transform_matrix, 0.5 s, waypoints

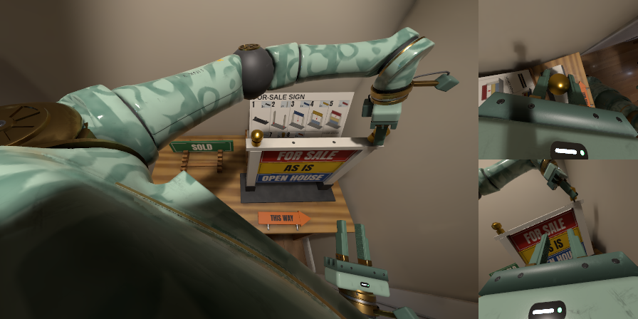R 316 -129 306, 88 45 14, 47 -87 -15, 36. L 575 -88 372, 9 -44 -89, -99 -15 -3, 33. Base. Head 38 58. Camera 102 42 716, 42 33 -85, 62 -79 0
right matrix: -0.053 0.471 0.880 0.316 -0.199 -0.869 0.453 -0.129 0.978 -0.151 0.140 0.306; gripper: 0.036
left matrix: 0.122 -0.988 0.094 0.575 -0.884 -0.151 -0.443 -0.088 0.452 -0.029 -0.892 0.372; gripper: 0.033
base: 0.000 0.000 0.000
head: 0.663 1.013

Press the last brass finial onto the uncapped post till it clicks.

left matrix: 0.122 -0.988 0.094 0.575 -0.884 -0.151 -0.443 -0.088 0.452 -0.029 -0.892 0.351; gripper: 0.000
